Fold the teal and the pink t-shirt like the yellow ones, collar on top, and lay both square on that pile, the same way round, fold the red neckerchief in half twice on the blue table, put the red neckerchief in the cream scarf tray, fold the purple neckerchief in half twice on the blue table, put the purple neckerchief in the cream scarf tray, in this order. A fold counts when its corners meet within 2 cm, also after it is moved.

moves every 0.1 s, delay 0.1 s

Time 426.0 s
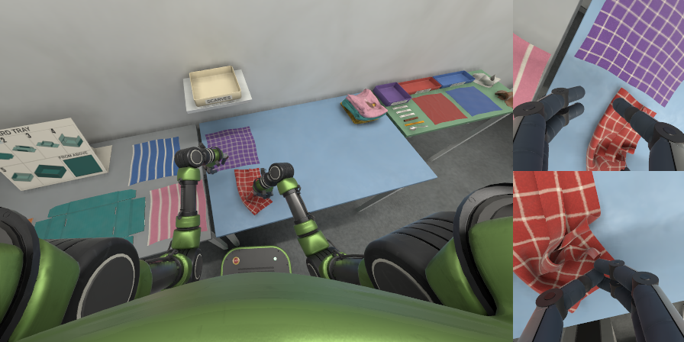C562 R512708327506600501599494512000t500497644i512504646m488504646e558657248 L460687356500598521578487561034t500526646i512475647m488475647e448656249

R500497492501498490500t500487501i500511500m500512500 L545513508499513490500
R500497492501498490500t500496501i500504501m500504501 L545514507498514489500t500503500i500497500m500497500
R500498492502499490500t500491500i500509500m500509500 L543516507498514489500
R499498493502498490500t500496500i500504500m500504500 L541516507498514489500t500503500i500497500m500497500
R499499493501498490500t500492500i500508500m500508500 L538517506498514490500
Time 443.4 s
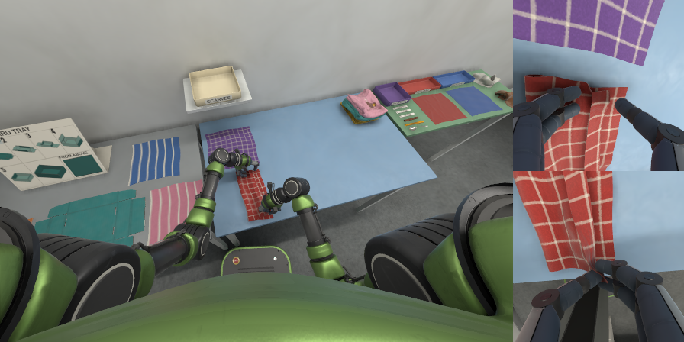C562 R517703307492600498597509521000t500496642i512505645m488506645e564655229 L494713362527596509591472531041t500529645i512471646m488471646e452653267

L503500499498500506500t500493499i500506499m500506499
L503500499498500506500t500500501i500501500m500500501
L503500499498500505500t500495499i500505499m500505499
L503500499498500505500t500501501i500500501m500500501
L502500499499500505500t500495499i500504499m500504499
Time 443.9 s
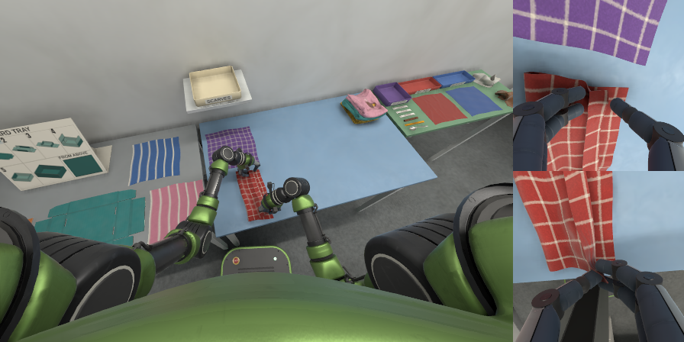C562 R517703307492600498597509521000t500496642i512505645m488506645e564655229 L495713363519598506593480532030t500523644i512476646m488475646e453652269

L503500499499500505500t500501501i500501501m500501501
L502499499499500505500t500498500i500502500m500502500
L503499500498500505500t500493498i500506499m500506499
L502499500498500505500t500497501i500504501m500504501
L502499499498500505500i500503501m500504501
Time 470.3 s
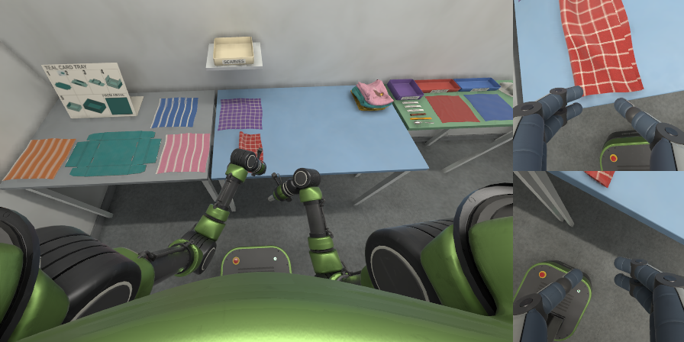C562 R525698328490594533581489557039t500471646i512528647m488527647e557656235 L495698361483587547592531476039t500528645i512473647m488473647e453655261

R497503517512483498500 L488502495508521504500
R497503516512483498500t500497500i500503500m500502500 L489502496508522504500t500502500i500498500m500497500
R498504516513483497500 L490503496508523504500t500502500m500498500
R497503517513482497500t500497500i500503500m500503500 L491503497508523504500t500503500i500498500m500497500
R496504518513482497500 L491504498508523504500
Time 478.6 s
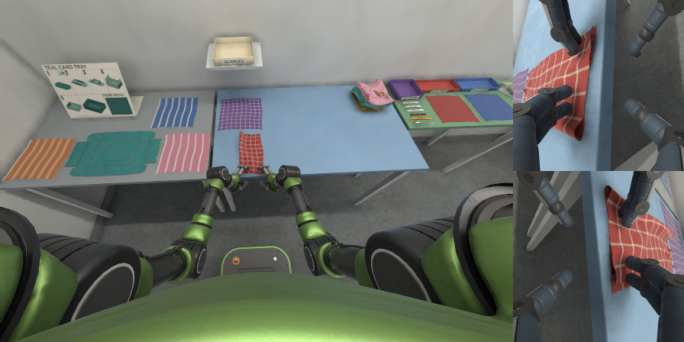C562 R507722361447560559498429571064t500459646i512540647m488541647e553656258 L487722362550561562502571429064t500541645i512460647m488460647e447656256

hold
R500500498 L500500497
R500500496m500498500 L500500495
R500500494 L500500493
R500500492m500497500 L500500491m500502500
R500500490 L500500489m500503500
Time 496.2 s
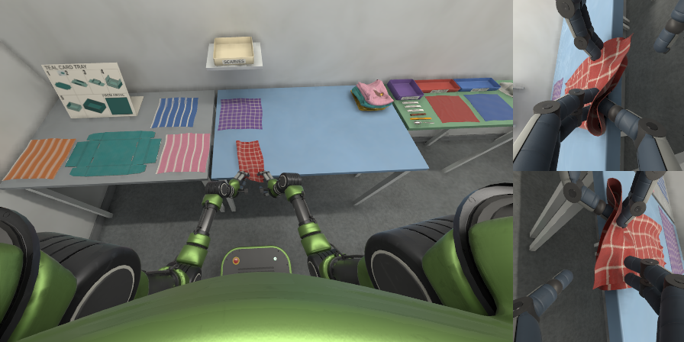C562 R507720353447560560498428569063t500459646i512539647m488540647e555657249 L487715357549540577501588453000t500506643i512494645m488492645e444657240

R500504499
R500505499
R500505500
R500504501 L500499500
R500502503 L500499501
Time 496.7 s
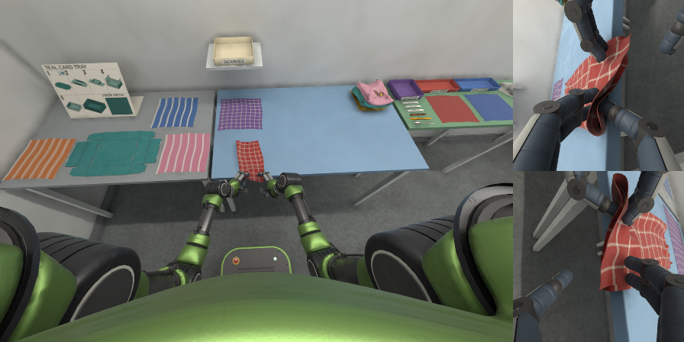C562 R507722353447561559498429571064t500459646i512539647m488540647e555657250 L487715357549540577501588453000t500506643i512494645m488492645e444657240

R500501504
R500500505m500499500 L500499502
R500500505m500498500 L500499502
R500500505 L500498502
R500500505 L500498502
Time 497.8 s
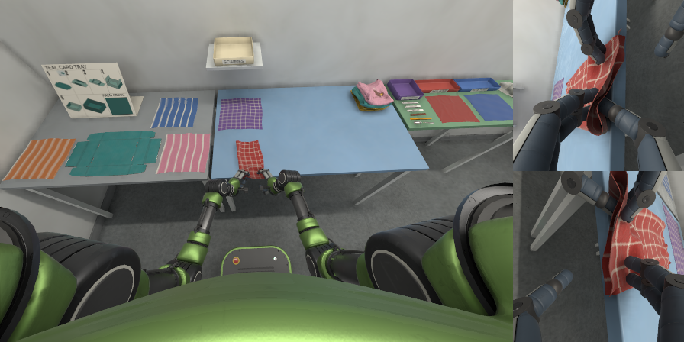C562 R507722356447560559498429570064t500459646i512539647m488541647e554656253 L487715359549540577501588453000t500506643i512494645m488492645e445657242

Rm500496500
R500500500500500500500m500498500
R500500500501500500500t500505500i500496500m500496500
R500500499502500500500t500503500i500498500
R500500499503500500500t500504500i500497500 L500500498
R500500499505500500500t500510498i500492499m500490499
R500500499506500500500t500501500i500499500m500499500 L500500497
R500500498506500500500t500507499i500494499m500494500 L500499497
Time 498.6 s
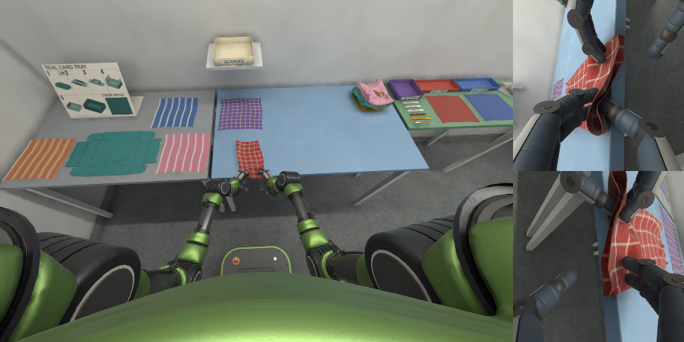C562 R507722356447558562498426568053t500467645i512534646m488538646e554656252 L487715359549540577501588453000t500506643i512494645m488492645e445657241

R500500498506500500500t500498501i500501500 L500500497
R500500498507500500500t500501500i500498500 L500500497
R500500498507500501500m500495500
R500499499508500501500t500501500i500498500m500495500
R500499499507500501500m500495500
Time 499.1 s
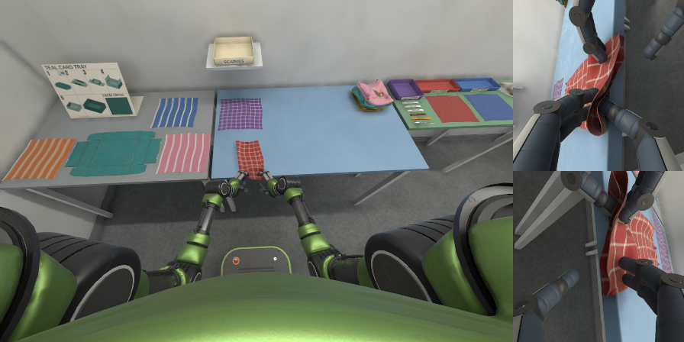C562 R507722356447552566498421561050t500468645i512532646m488536647e555657249 L487715358549540577501588453000t500506643i512494645m488492645e445657241

R500499500506500500500t500502500i500497500m500495500 L500499499
R500499501505500500500m500495500
R500499501504500500500t500504499i500497499m500497499
R500499501504500500500t500502500i500498500m500497500
R500499501504500500500t500503500i500498500m500497500
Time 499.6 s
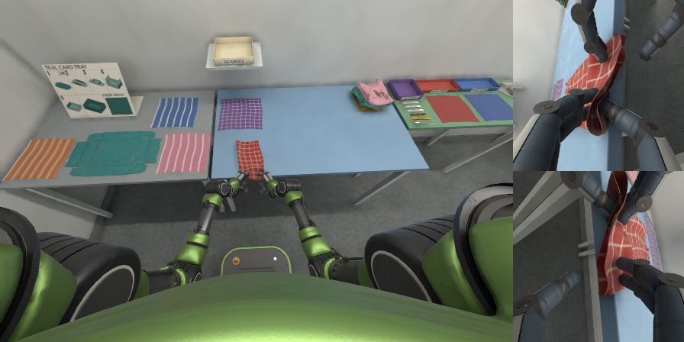C562 R507722356446547570498416555043t500470645i512529646m488532647e556657246 L487715358549540577501588453000t500506643i512494645m488492645e445657241

R500499501504500500500t500508498i500493499m500492498
R500499501504500500500t500503501i500497501m500495500
R500499501505500500500t500500501i500500501m500499500
R500499500505500500500t500503500i500497500m500495500
R500499500505500500500t500501500i500498500m500497500
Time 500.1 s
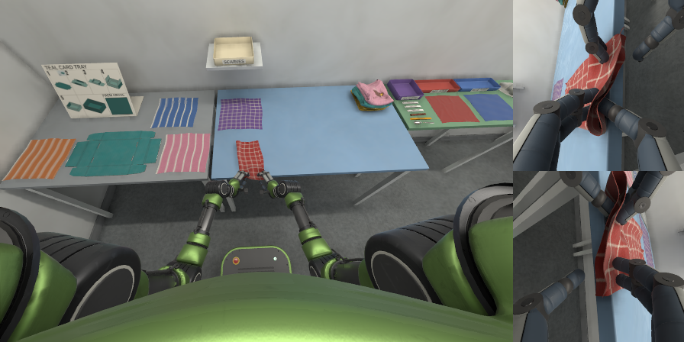C562 R507722357446543573498413550036t500474645i512526647m488528646e556657246 L487715358549540577501588453000t500506643i512494645m488492645e445657241

R500499500504500500500t500504499i500497499
R500499501504500500500t500508498i500493499m500493499
R500499501504500500500t500501501i500498500m500495500
R500498501504500501500
R500499500504500501500t500501500i500499500m500497499
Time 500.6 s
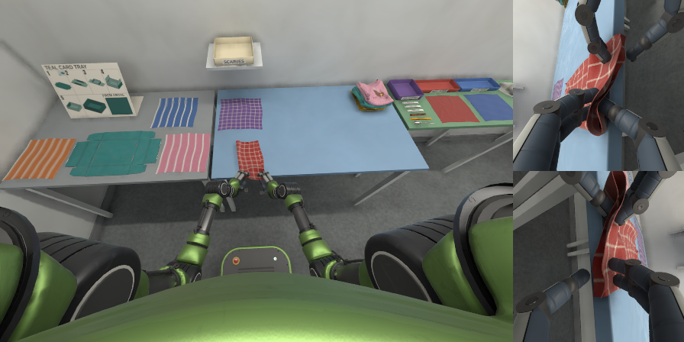C562 R507721358446539575498411545025t500480645i512520646m488524647e556657244 L487715358549540577501588453000t500506643i512494645m488492645e445657241

R500499500504500500500t500500501i500500501m500497500
R500499500504500500500t500505499i500497500m500496499
R500499500t500510497i500493498m500492498
Rt500501500i500499500m500499500
Rt500496501i500502500m500498500
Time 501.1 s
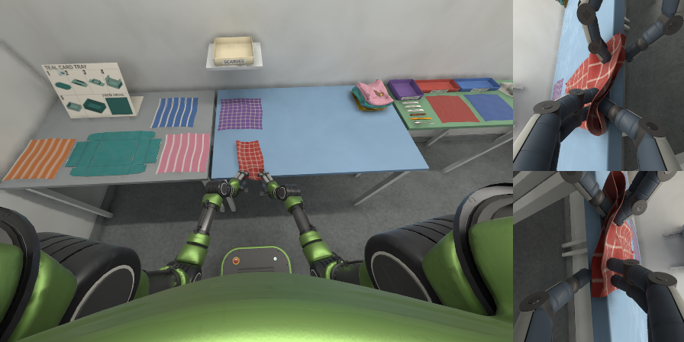C562 R507721358446535577499409540017t500485644i512517646m488521646e556656243 L487715358549540577501588453000t500506643i512494645m488492645e445657241

Rt500493502i500504501
hold
Rm500497500
Rt500501500i500499500m500496500
R500499500499500500500t500504499i500498500m500497500
R500498500497500500500t500502500m500496500
R500498500496500500500t500505498i500497499m500495498
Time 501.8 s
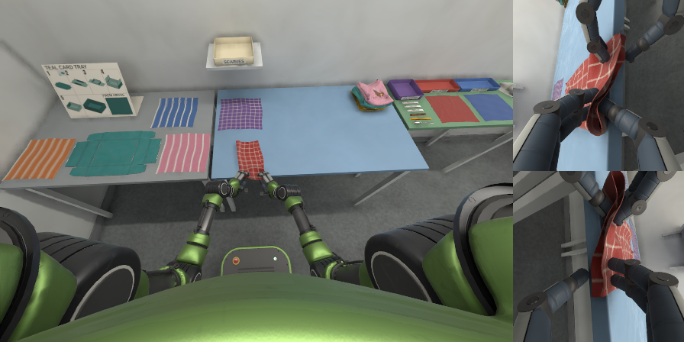C562 R507721358446535577499409540023t500480645i512519646m488521647e556656243 L487715358549540577501588453000t500506643i512494645m488492645e445657241

R500497500495500500500t500500501i500498500m500496499
R500497500495500500500t500504498i500497499m500495498
R500497500495500500500t500500501i500499501m500497500
R500496500496500500500t500502499i500499500m500497499
R500496500496500500500t500508497i500494498m500492498
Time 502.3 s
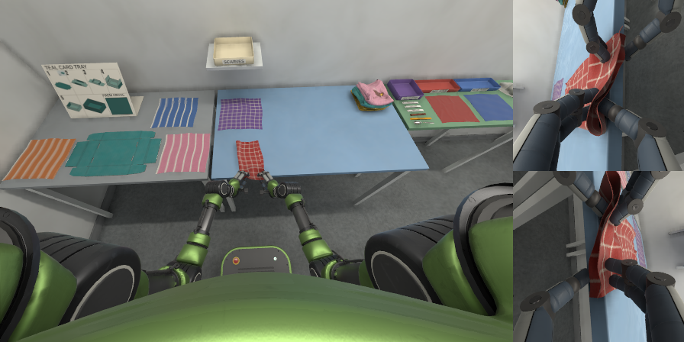C562 R507720358446539575499411546016t500484644i512516646m488519646e556657245 L487715358549540577501588453000t500506643i512494645m488492645e445657241

R500495499496500500500t500516493i500488495m500486495
R499495499t500516493i500487495m500486495
R499494500498500500500t500511495i500492497m500489496
R499495501498500500500t500509496i500494498m500489496
R499495501t500506498i500495499m500492498
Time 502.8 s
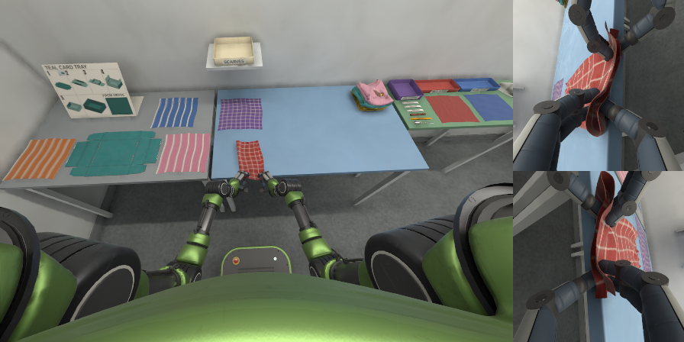C562 R506719356447543573499413550000t500494641i512507643m488512644e555657243 L487715356550540577501588453000t500506643i512494645m488492645e444657239

R500494500t500502500i500498500m500496499
R500494500t500499502i500501502m500499501
R500494500t500497503i500503502m500501501
R500494500t500498502
R499495500t500500501i500501501m500500501
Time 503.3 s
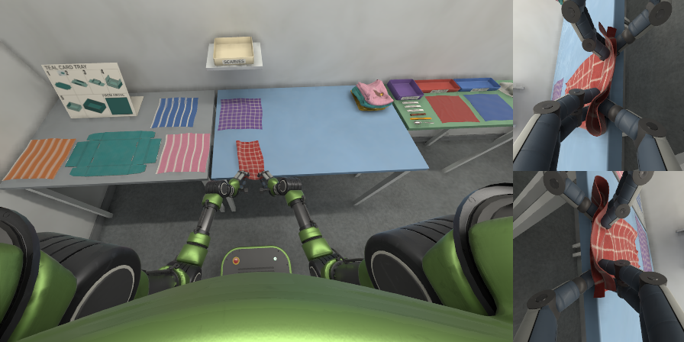C562 R507717358446544572498414552000t500492643i512508645m488510645e556657245 L487715358549540577501588453000t500506643i512494645m488492645e445657241

R499496500i500499500m500499500
R499497500
hold
R500498500t500503499m500499500
hold
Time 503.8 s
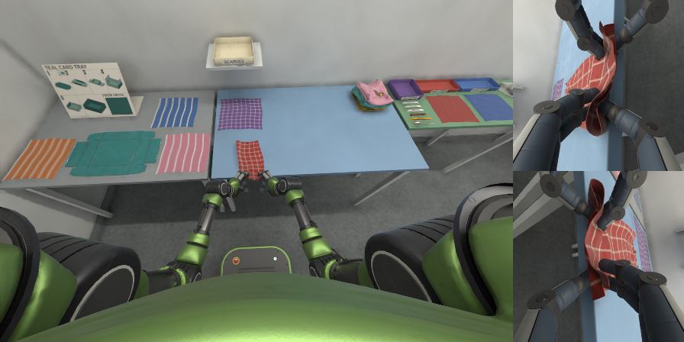C562 R507716358446544572499414551002t500490644i512508645m488510645e556657245 L487715358549540577501588453000t500506643i512494645m488492645e444657241

hold
R500499499i500499500
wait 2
Rm500499500
Rt500502500i500499500m500498500
Rt500503499i500498499m500498499
Rt500504499i500497499m500497499
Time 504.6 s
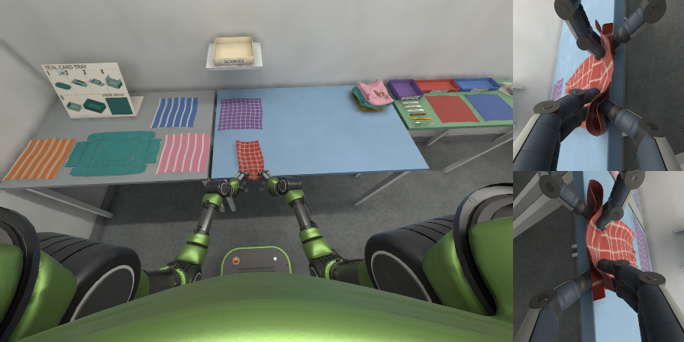C562 R507715358446544572499414551000t500493643i512508645m488509645e556657245 L487715358549540577501588453000t500506643i512494645m488492645e445657241

Rt500505499i500496499m500497499
Rm500497499
hold
Rt500505498i500495498m500496499
Rm500495499
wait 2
R500498499i500494498 L500498499501500500500
R500496499501500500500 L500497499
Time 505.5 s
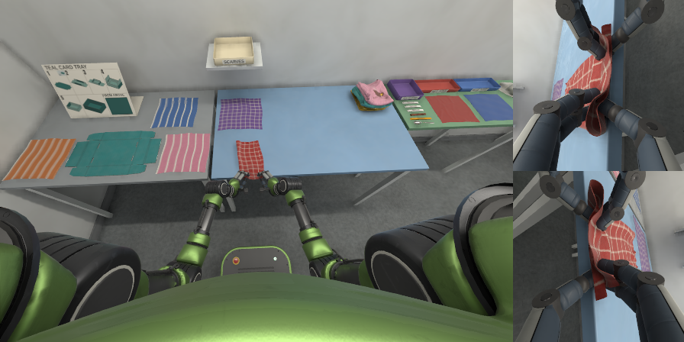C562 R507715358446544572499414551000t500495644i512508646m488508646e556657245 L487715358549540577501588453000t500506643i512494645m488492645e445657241

R500494499502500500500 L500495499
R500493499 L500494499501500500500
R500492500503500500500 L500493499
R500491500 L501492499502500500500
R500490500503500500500 L501491499
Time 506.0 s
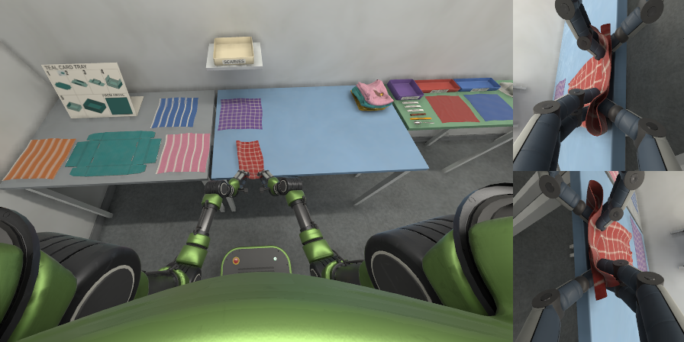C562 R507713358446542573499413549000t500495644i512507646m488508646e556656244 L487713358549540577501589454000t500506643i512494645m488492645e444657240

R500489499503500500500 L501490499502500500500
R500488499503500500500 L500489499502500500500
R500486499504500500500 L500488499502500500500
R500486499504500500500 L500487499502500500500
R500484499504500500500 L500485499502500500500
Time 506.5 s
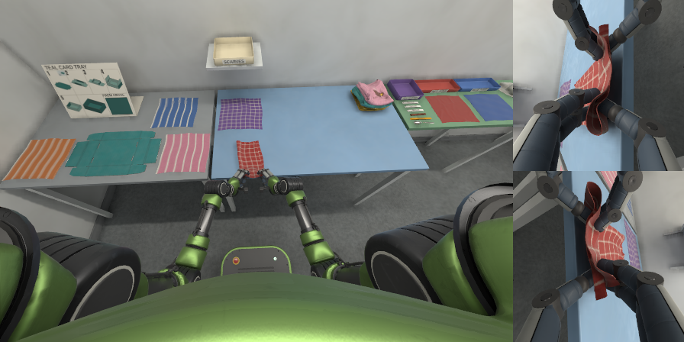C562 R507709358446539575499411546000t500495644i512507646m488508646e557656242 L487709358549538578501590456000t500506643i512494645m488492645e444656238

R500483499504500500500 L500485498502500500500
R500482499504500500500 L500483498503500500500
R500481499504500500500 L500482498503500500500
R500480499505500500500 L500481499504500500500
R500478498505500501500 L500479498504500500500
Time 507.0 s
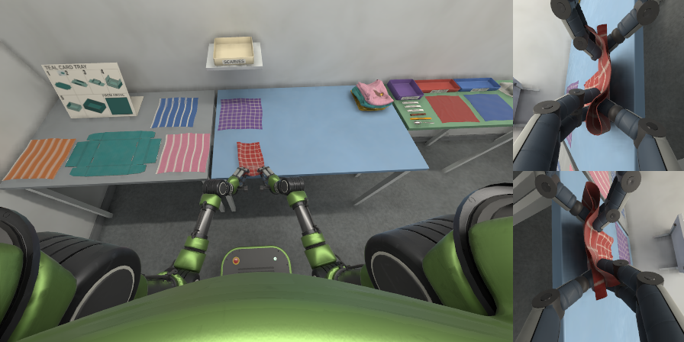C562 R507702358446535577498409541000t500495644i512507646m488508646e557656240 L487703358549535580501591459000t500506643i512494645m488492645e444656236

R500475497505500501500 L501477497505500500500
R500473496505500501500 L501475496505500500500
R500471495505500500500 L501473495505500500500
R500471494505500500500 L500472495505500500500
R500470494506500500500 L500472494505500500500
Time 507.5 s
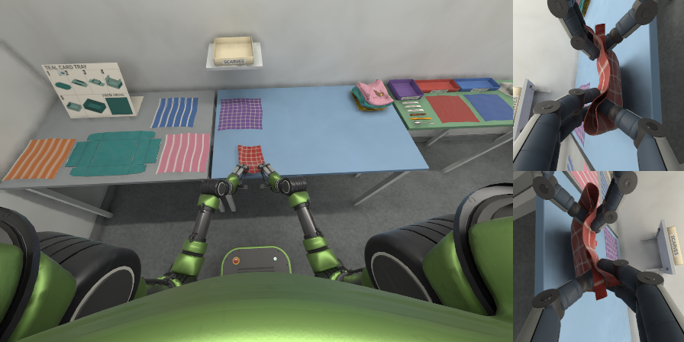C562 R507693357446530579499406535000t500495644i512507646m488508646e558656236 L487694357549530582501593465000t500506643i512494645m488492645e443656233

R500470493506500500500 L500472493506500500500
R500471493505500500500 L500472493506500500500
R500473492505500500500 L500472493506500500500
R500473493505500501500 L500474492505500500500
R500475492505500501500 L501475492505500500500
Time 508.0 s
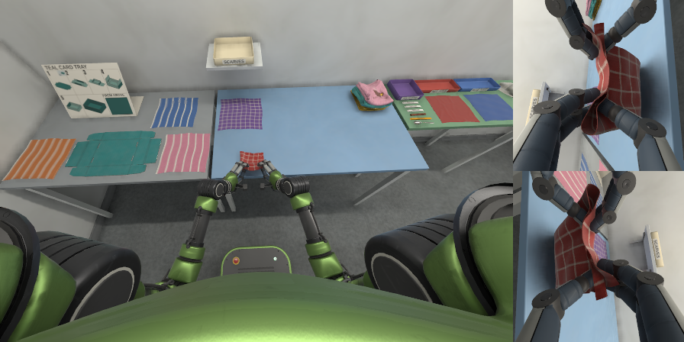C562 R506682352446525581499404529000t500495644i512507646m488508646e559656230 L487684352549525583501596471000t500506643i512494645m488492645e441656227

R500476491504500500500 L501477491504500500500
R501478490504500500500 L501478491504500500500
R501478490 L500479490504500500500
R500479490503500500500 L500479490
R500480489503500500500 L500480489503500500500
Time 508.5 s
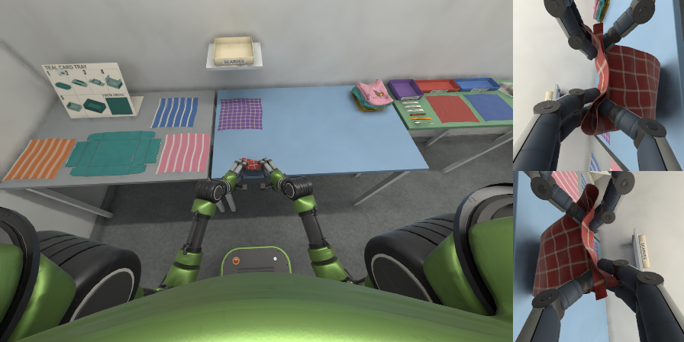C562 R507673349446521582499403524000t500495644i512507646m488508646e560655226 L487675349549520585501597476000t500506643i512494645m488492645e440655223

R500482489503500500500 L500482489503500500500
R500483489503500500500 L501483489503500500500
R500484490503500501500 L501484490503500500500
R500485490503500501500 L500484490
R500486491 L500486490502500500500
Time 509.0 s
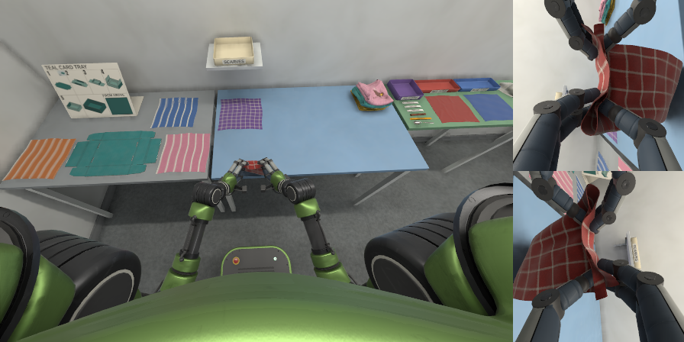C562 R506666346446517583499402520000t500495644i512507646m488508646e562654222 L487668345549517585501598480000t500506643i512494645m488492645e438654219

R500487491502500500500 L500487490502500500500
R500489491502500500500 L501488491502500500500
R500490492 L500490492502500500500
R500493494502500500500 L500493494
hold
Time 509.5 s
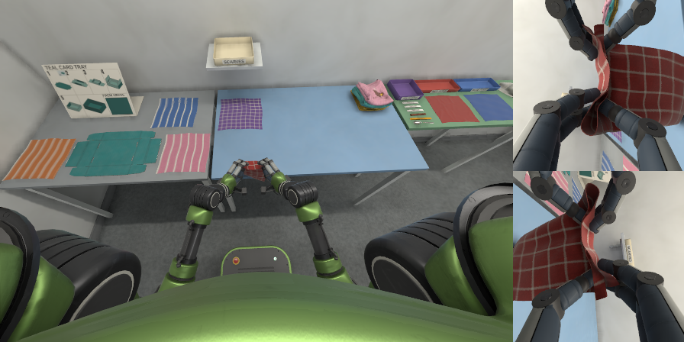C562 R506662343446515583500402518000t500495644i512507646m488508646e563653219 L487663342549515586501598482000t500506643i512494645m488492645e437653216

hold
hold
hold
hold
hold
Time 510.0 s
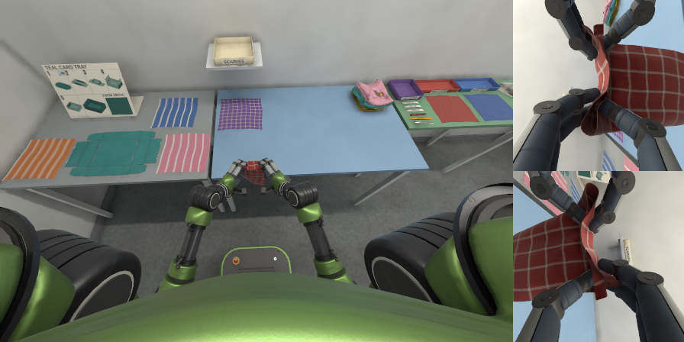C562 R506661342446514583500401517000t500495644i512507646m488508646e564653219 L487663342549515586501598483000t500506643i512494645m488492645e437653215

hold
hold
hold
hold
hold
R500498496 L500498497
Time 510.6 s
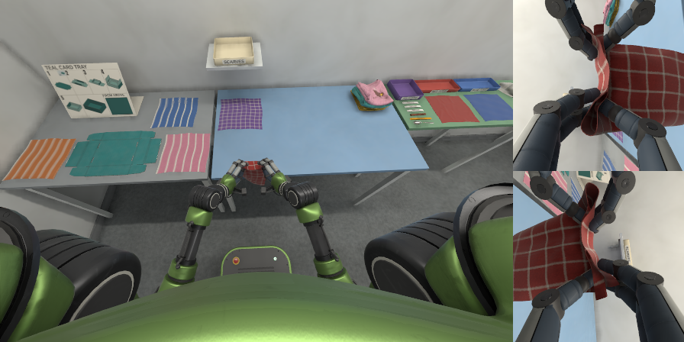C562 R506661342446514583500401517000t500495644i512507646m488508646e564653219 L487663342549515586501598483000t500506643i512494645m488492645e437653215

R501497494 L501497494501500500500
R501496491 L501496491
R501496491501500500500 L501496490
R500496490 L500497490501500500500
R500497491502500500500 L500497491502500500500
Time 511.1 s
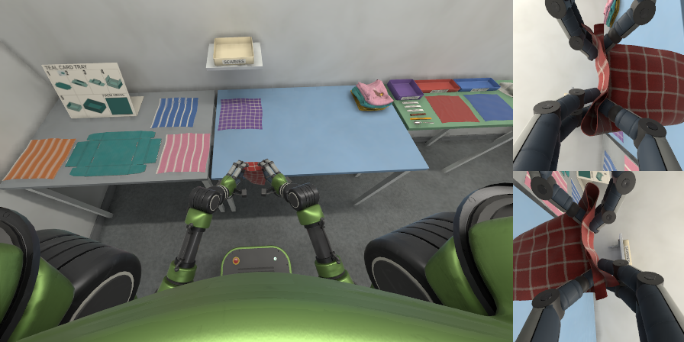C562 R507660340446514583500401517000t500495644i512507646m488508646e565652217 L487662340549514586500599483000t500506643i512494645m488492645e436652213

R500498491 L500498492
R500498492502500500500 L500498492502500500500
R500498493 L500499493
R500499494 L500499494
R500499495501500500500 L500499495501500500500
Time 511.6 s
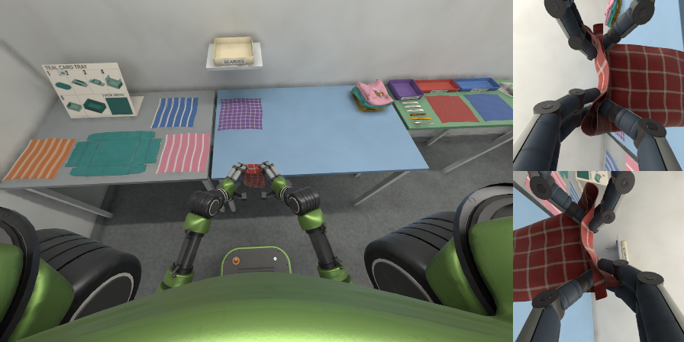C562 R507659337446513584500401515000t500495644i512507646m488508646e566651214 L487661337549513586500599485000t500506643i512494645m488492645e434651210

hold
R500500498
R500502500500500500500 L500501499
R500504501499500500500 L500504501499500500500
R500506502498500500500 L500506502498500500500
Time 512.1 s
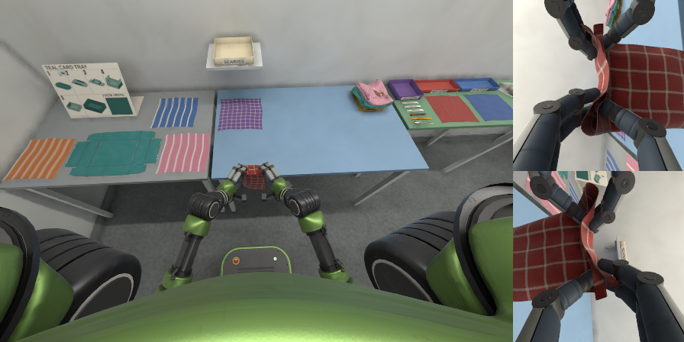C562 R507659336446512584500401514000t500495644i512507646m488508646e567650213 L487661336549512586500599486000t500506643i512494645m488492645e434651209

R500507504497500500500 L500508504497500500500
R500509505497500500500 L500509505497500500500
R500509506497500500500 L500509506497500500500
R500510507496500500500 L500509507496500500500
R500508508496500500500 L500508508496500500500
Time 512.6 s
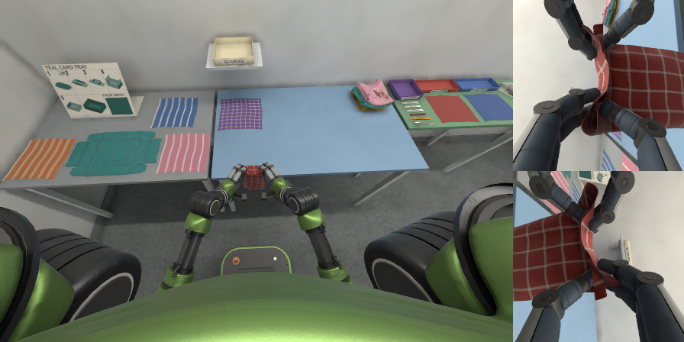C562 R507662338447515583500401517000t500495644i512507646m488508646e566651214 L487664337549515586500599483000t500506643i512494645m488492645e435651211

R499506509496500500500 L500507509496500500500
R499505511496500500500 L499505512496500500500
R500505514496500499500 L499504515496500500500
R500503518496500500500 L499503518496500500500
R500503521496500500500 L500503521496500500500
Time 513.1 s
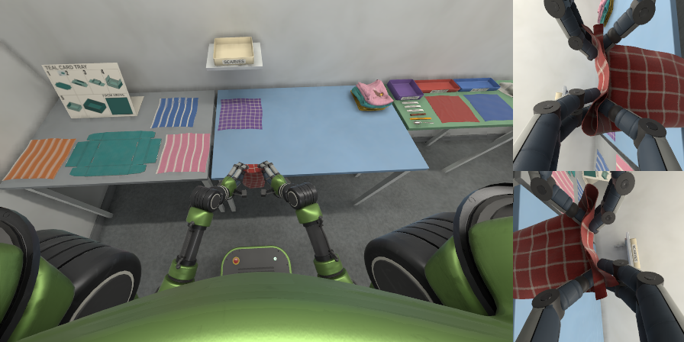C562 R507665341446519582500403522000t500495644i512507646m488508646e563653219 L487667341549519585500597478000t500506643i512494645m488492645e437653216

R499502524496500500500 L500503523496500500500
R499503526496500499500 L499502526496500500500
R499502527496500499500 L499502528496500500500
R499502528496500500500 L499502529496500500500
R499502529496500500500 L499502529496500500500
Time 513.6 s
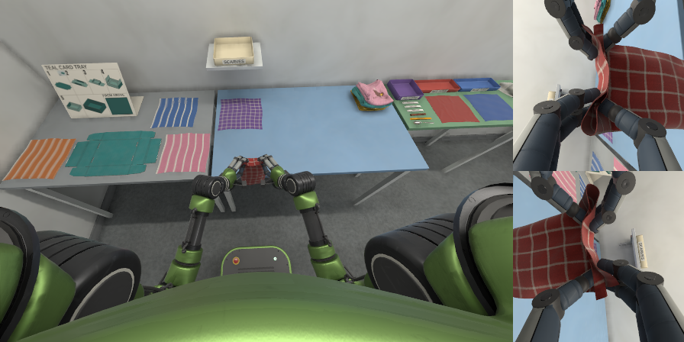C562 R506667351447524581499404527000t500495644i512507646m488508646e559655229 L487668350549524584500596473000t500506643i512494645m488492645e441656226

R499502529496500500500 L499502529496500500500
R499502529496500500500 L499503528496500500500
R499503527496500500500 L499503527496500500500
R500503526496500500500 L499504525495500500500
R500504525495500500500 L499504525495500500500
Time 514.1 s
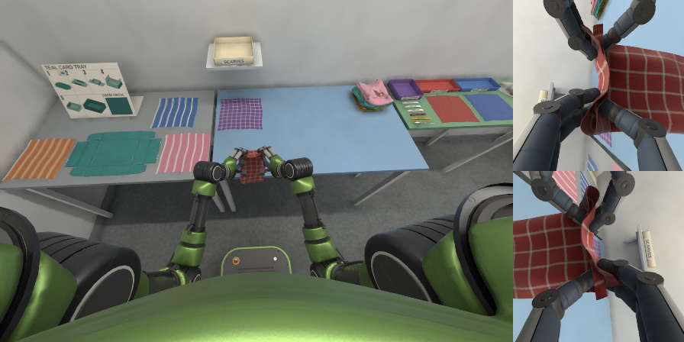C562 R506668364446528579499405533000t500495644i512507646m488508646e556656244 L487669364549528582501594467000t500506643i512494645m488492645e445657241

R499505524495500500500 L499505524495500500500
R499506524494500499500 L499506524495500500500
R499507524495500499500 L499507523495500500500
R500507523495500499500 L499507523495500500500
R500507523495500500500 L499507523495500500500
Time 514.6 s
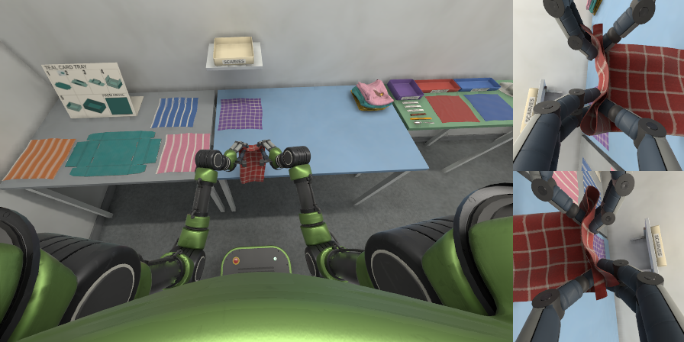C562 R506670374446534577499408539000t500495644i512507646m488508646e554656256 L487672374549534580501592461000t500506643i512494645m488492645e446656252

R500507522495500500500 L499507523495500500500
R499508522495500500500 L500507522495500500500
R499508521495500500500 L500508521495500500500
R499508520495500500500 L500507520495500500500
R500507519495500500500 L499507519495499500500
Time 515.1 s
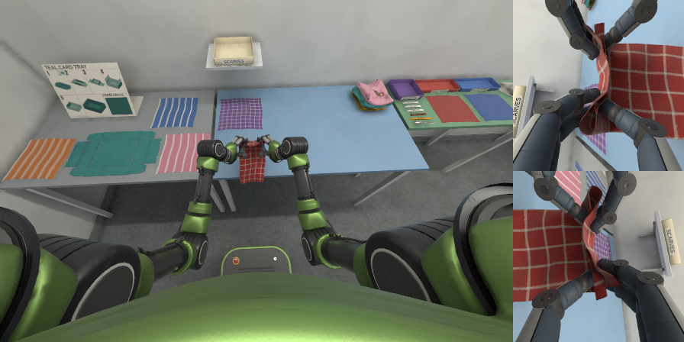C562 R506673383446539575499411545000t500495644i512507646m488508646e552655266 L487675383550539578501589455000t500506643i512494645m488492645e448654263

R500507518495500500500 L499507518495499500500
R500507518496500499500 L499507517496500500500
R500507517496501499500 L499507517496500500500
R499506516496501500500 L499507516496500500500
R499506515 L499506516496500500500
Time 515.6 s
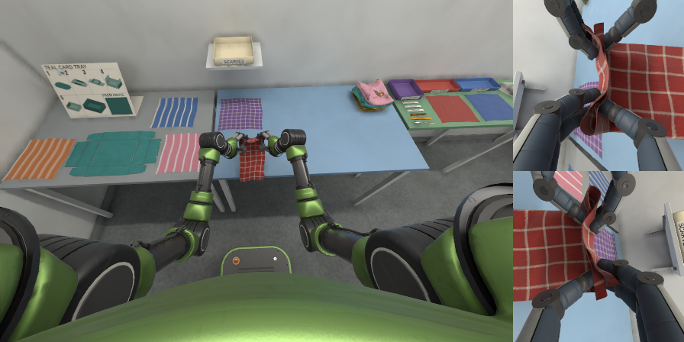C562 R506677390446544572498414551000t500495644i512507646m488508646e550652275 L487679390549544575501586449000t500506643i512494645m488493645e449652272

R499506514497500500500 L499506514
R500506514497500500500 L500506514497500500500
R500506513497500500500 L500506513497500500500
R500506512497500500500 L500506512
R500506512 L499506511497500500500
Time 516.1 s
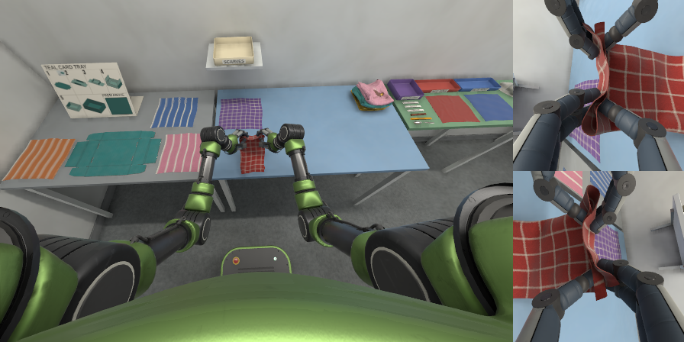C562 R506680396447547570499416555000t500495644i512507646m488508646e550650282 L486681396549547573501584445000t500506643i512494645m488493645e449649279

R500506511497500500500 L499506511
R499505510 L500505510498500500500
R499505509497500499500 L500505510498500500500
R499504508 L500504508498500500500
R500503506 L500503506
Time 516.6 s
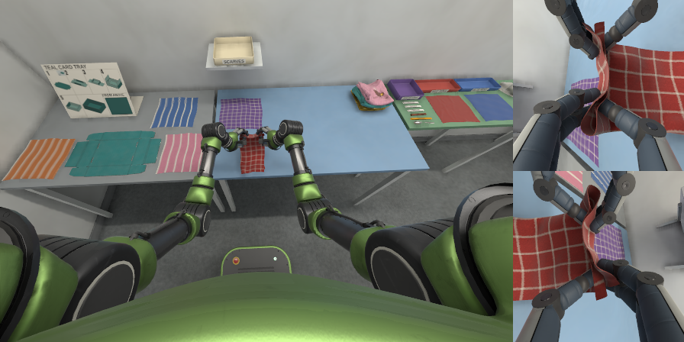C562 R506682401447549569499418557000t500495644i512507646m488508646e549647287 L486684400550549572501582443000t500506643i512494645m488493645e449647284

R500501503499500500500 L500501503
hold
R500499499
hold
hold
hold
